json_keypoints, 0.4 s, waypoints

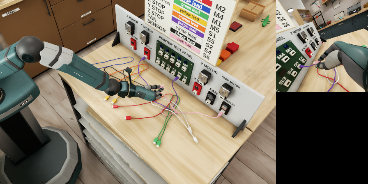R 559 609 100, 4 92 -39, 100 -5 -2, 3, tips 14 30 126, 17 52 126, 7 45 66. Base. Camera 1023 33 1009, -45 42 -78, 69 73 -1
{"arm": {"points": [553.9, 499.0, 147.2, 547.2, 609.8, 100.2, 570.1, 608.6, 99.8], "thumb": [13.7, 30.2, 126.2], "index": [17.4, 51.5, 125.7], "middle": [6.7, 44.7, 65.6]}, "base": [0.0, 0.0, 0.000]}

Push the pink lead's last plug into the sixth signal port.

{"arm": {"points": [595.8, 563.9, 130.7, 586.8, 674.1, 83.0, 606.6, 673.1, 81.0], "thumb": [17.2, 48.7, 121.7], "index": [18.8, 39.0, 121.2], "middle": [6.7, 44.7, 64.1]}}
